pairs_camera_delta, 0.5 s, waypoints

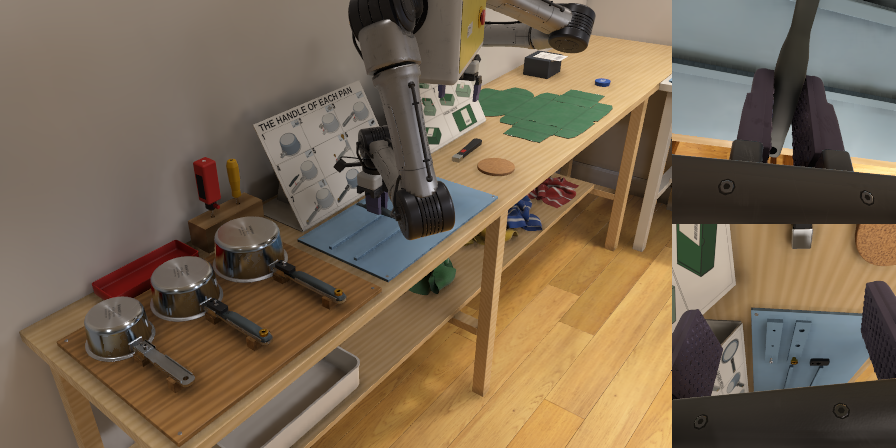R 371 -390 1963, -2 92 40, 91 18 -38, 94. L 102 -45 1620, 4 86 51, 62 -43 65, 16. Base. Camera 865, -4 -86 -51

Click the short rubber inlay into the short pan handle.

R: position x=+0 y=+0 z=+0 | L: position x=-125 y=+76 z=-128 rotation rx=-0.2 ry=+0.7 rz=+0.3 grip=-2
